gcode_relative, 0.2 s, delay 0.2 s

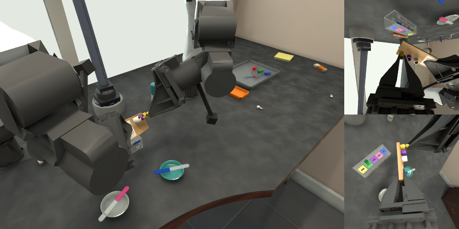R 291 -43 153, -29 63 -72, 44 75 49, 8. L 252 41 133, -44 -75 -50, 77 -60 22, 9. Camera 623 -146 447, -66 43 -61, 54 84 0

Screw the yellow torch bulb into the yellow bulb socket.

T1 G91 G1 X-0.3 Y-0.1 Z-0.1 A0.0 B0.0 C0.0 S0.0
T2 G91 G1 X0.0 Y0.0 Z0.0 A-0.1 B-0.1 C-0.1 S5.2
